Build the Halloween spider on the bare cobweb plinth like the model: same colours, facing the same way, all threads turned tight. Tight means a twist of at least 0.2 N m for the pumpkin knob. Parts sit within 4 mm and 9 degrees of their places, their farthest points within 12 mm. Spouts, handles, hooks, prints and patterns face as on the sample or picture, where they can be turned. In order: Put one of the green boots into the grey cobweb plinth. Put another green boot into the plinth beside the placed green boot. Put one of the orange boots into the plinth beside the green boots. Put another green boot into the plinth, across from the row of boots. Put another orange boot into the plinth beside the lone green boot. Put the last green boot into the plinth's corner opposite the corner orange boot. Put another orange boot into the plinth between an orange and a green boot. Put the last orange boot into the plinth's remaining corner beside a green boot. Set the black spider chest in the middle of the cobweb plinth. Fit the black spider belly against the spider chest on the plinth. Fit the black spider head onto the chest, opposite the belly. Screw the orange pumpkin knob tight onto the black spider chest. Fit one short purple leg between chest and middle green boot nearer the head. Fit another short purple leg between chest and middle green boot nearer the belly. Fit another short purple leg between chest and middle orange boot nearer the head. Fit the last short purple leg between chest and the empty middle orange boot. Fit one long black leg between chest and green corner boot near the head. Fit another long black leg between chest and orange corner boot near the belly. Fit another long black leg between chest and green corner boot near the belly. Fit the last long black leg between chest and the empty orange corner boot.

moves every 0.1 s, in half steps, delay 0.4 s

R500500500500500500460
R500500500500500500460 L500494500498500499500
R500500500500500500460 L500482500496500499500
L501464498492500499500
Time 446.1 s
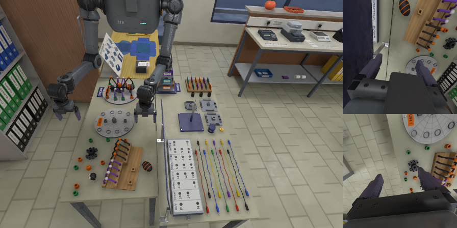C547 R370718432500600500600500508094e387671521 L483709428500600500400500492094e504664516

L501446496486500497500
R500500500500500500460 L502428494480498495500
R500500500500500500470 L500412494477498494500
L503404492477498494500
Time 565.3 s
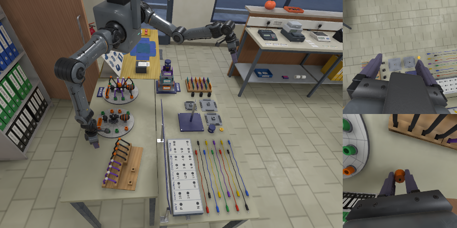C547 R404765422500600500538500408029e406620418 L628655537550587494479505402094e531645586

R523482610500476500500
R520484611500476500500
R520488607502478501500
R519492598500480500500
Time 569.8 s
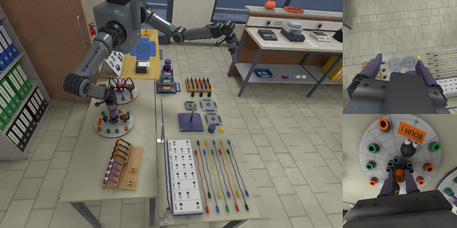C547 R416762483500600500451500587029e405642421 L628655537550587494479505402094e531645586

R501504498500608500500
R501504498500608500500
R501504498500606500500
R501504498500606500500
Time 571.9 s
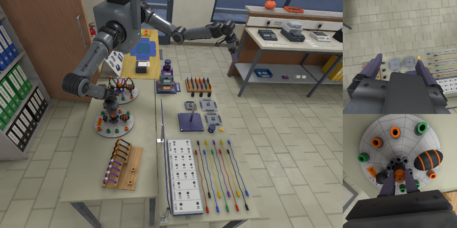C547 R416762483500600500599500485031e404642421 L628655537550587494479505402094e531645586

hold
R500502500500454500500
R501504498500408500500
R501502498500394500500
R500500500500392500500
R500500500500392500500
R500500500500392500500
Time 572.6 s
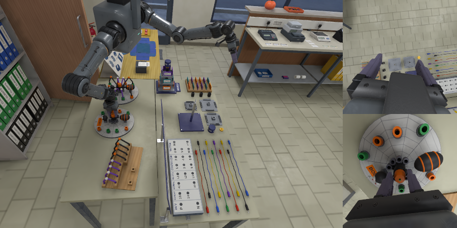C547 R416762483500600500600500500039e404642421 L628655537550587494479505402094e531645586

R500500500500392500500
R500500500500392500500
R500500500500394500500
R500500500500392500500
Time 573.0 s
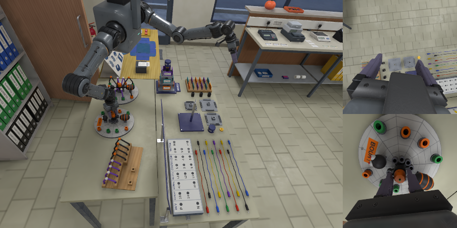C547 R416763483500600500568500574039e404643421 L628655537550587494479505402094e531645586

R500500500500392500500
R500500500500392500500
R498500499500392500500
R498500499500392500500
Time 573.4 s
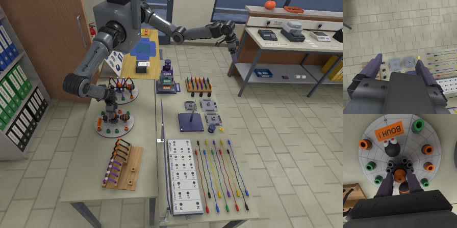C547 R416763483500600500492500600039e405643421 L628655537550587494479505402094e531645586

R500502500500392500500
R502502501500392500500e510502497
R500500500500392500500
R500498500500394500500
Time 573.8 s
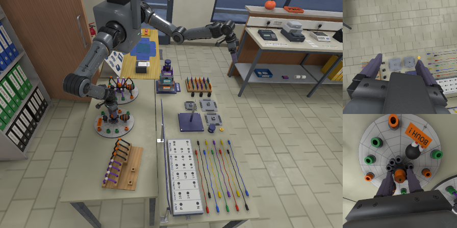C547 R416762483500600500420500561039e405642421 L628655537550587494479505402094e531645586

R500500500500392500500
R500500500500392500500
R500500500500392500500
R500500500500392500500
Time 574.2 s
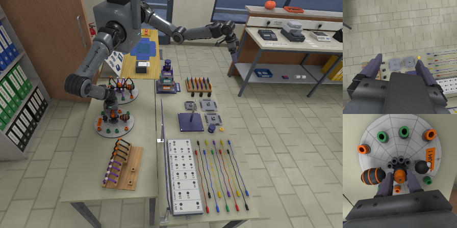C547 R416763483500600500402500482039e406643421 L628655537550587494479505402094e531645586

R500500500500392500500
R500500500500392500500
R500500500500392500500
R500500500502392501500
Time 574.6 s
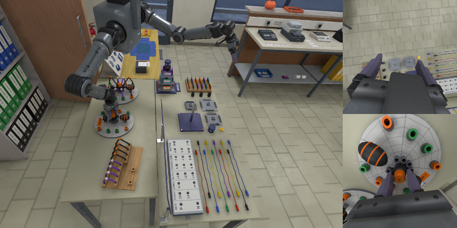C547 R416763483500600500447500415039e407643421 L628655537550587494479505402094e531645586

R500500500502392501500
R500500500500400500500
R500500500500438500500
hold
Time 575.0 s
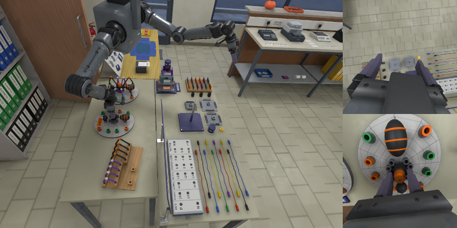C547 R416763483500600500528500404039e407643421 L628655537550587494479505402094e531645586

hold
hold
R500500500500500500462
hold
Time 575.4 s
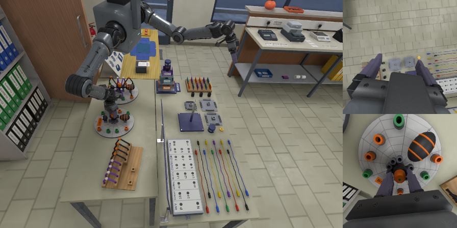C547 R416763483500600500582500443039e408643420 L628655537550587494479505402094e531645586

hold
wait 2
R500500500
hold
hold
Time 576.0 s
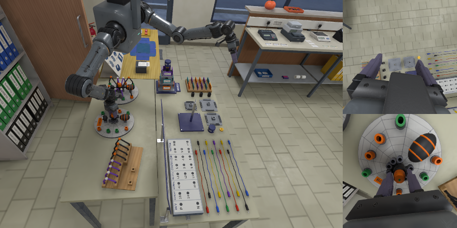C547 R416763483500600500583500444033e408643420 L628655537550587494479505402094e531645586

R500500500500546500500
R500500500500592500500
R500500500500606500500
R500500500500608500500
R500500500498608499500e504502499
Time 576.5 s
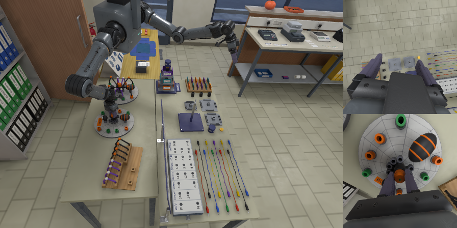C547 R416763483500600500580500439029e408643420 L628655537550587494479505402094e531645586

R500500500498602499500
R501500498500578500500
R501500498500550500500
R501500498500538500500
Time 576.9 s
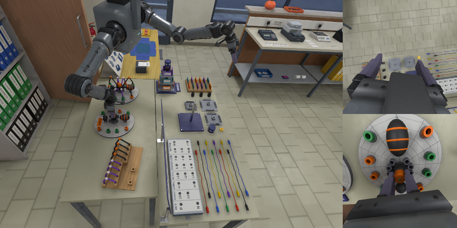C547 R416763483500600500510500401029e407643421 L628655537550587494479505402094e531645586

R501500498500536500500
R501500498500536500500
R501500498500540500500
R501500498500566500500
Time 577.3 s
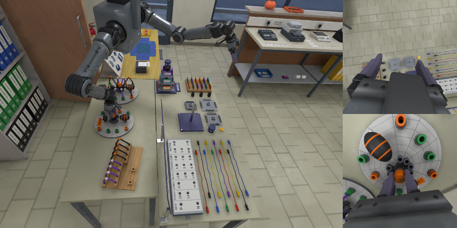C547 R416763483500600500458500409029e407643421 L628655537550587494479505402094e531645586

R501500498500592500500
R501500498499604502500
R501500498499602502500
R501500498500578500500
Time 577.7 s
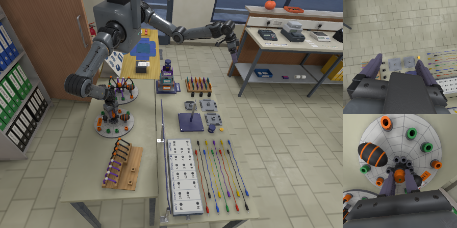C547 R416763483500600500431500427029e407643421 L628655537550587494479505402094e531645586

R501500498500550500500
R501500498499538502500
R501500498499536502500
R501500498500536500500
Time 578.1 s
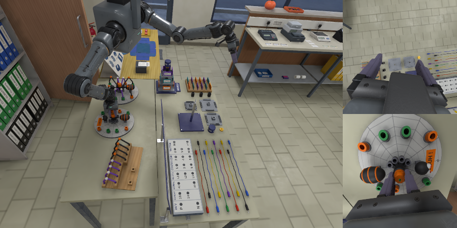C547 R416763483500600501400500494029e406643421 L628655537550587494479505402094e531645586

R501500498500540500500
R501500498499566502500
R501500498499594502500
R501500498500604500500
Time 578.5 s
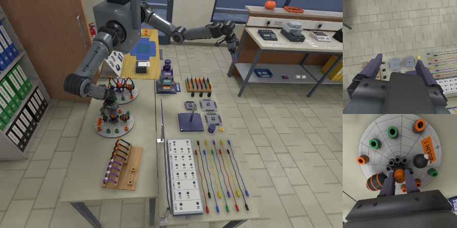C547 R416763483500600500403500524029e406643421 L627655537550587494479505402094e531645586

R500500500500602500500
R500500500500578500500
R500500500500550500500
R500500500500538500500
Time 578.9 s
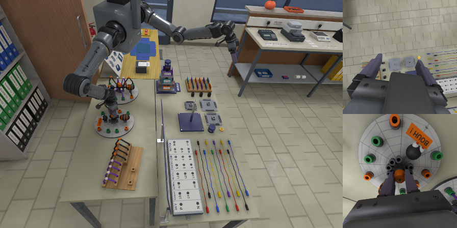C547 R416763483500600500432500573029e405643421 L628655538550587494479505402094e531645586

R500500500500536500500
R500500500500536500500
R500500500500540500500
R500500500500566500500
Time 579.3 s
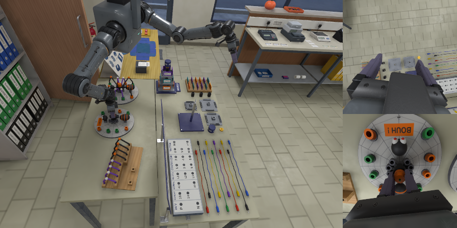C547 R416763483500600500479500598029e405643421 L628655537550587494479505402094e531645586

R500500500500592500500
R500500500500604500500e505500498
R500500500500602500500
R500500500500578500500
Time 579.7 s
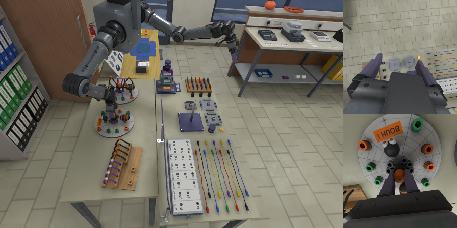C547 R416763483500600500511500599029e404643421 L628655537550587494479505402094e531645586

R500500500500550500500
R500500500500538500500
R500500500500536500500
R500500500500534500500
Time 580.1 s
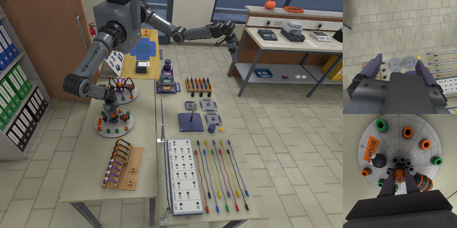C547 R416763483500600500576500565029e405643421 L628655537550587494479505402094e531645586

R500500500500540500500
R500500500500566500500
R500502500500586500500
R500500500500560500500
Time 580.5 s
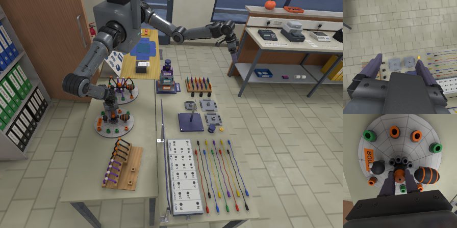C547 R416763483500600500592500539029e404643421 L628655537550587494479505402094e531645586

hold
hold
R500500500500500500500
R500500500500500500510
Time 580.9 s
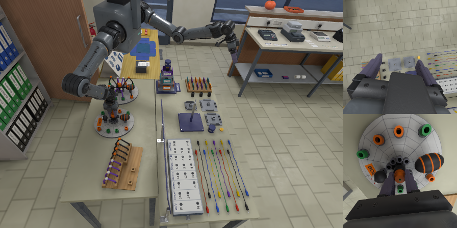C547 R416763483500600500599500490029e404643421 L628655537550587494479505402094e531645586

R500500500500500500509
hold
hold
hold
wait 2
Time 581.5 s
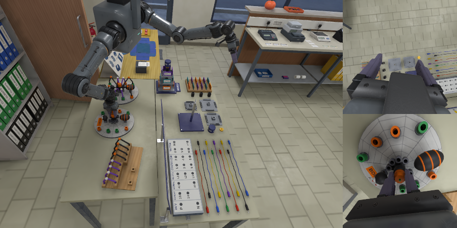C547 R416763483500600500599500486034e404643421 L628655537550587494479505402094e531645586

hold
R500500500500454500500
R500500500500408500500
R500500500500394500500
R500500500500392500500
R500500500500392500500
R500500500500392500500
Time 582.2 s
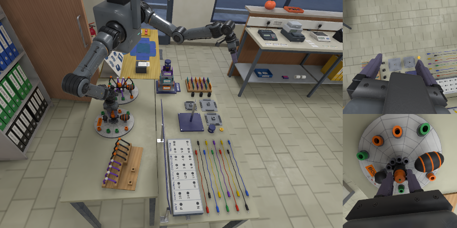C547 R416763483500600500600500501038e404643421 L628655537550587494479505402094e531645586

R500500500500392500500
R500500500500392500500
R500500500500392500500
R500500500500392500500
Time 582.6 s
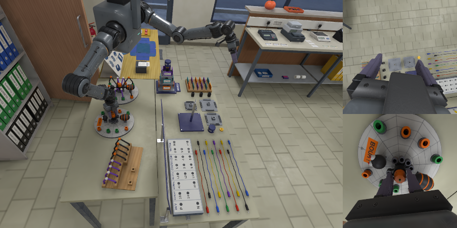C547 R416763483500600500567500574038e404643421 L628655537550587494479505402094e531645586

R500500500500392500500
R500500500500392500500
R500500500500392500500e511502498
R500500500500392500500
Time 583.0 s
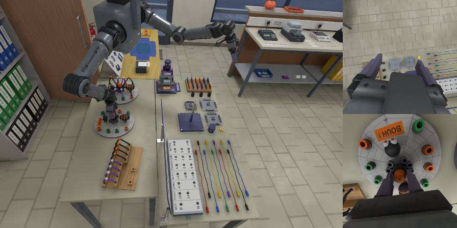C547 R416763483500600500490500600038e404643421 L628655537550587494479505402094e531645586

R501500498498392499500
R498500499500392500500
R500500500500392500500
R501500498500392500500
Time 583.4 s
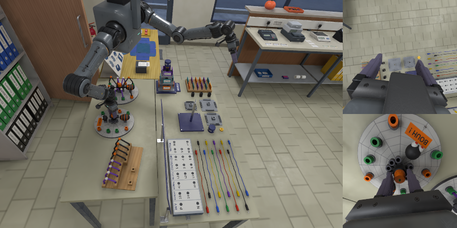C547 R416763483500600501420500560038e406643421 L628655537550587494479505402094e531645586

R500500500500392500500
R500500500500394500500
R499500502500392500500
R499500502500392500500
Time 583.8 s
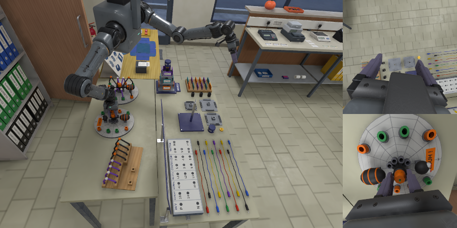C547 R416763483500600500402500481038e406643421 L628655537550587494479505402094e531645586

R500500500500392500500
R500500500500392500500
R500500500500392500500
R500500500500392500500
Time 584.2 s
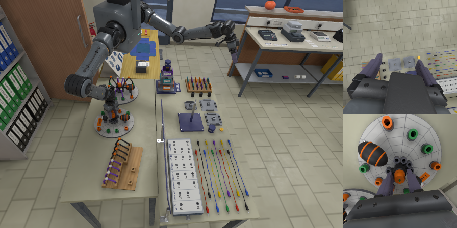C547 R416763483500600500448500415038e407643421 L628655537550587494479505402094e531645586

R500500500500392500500
R500500500502400501500
R500500500502438501500
R500500500500480500500
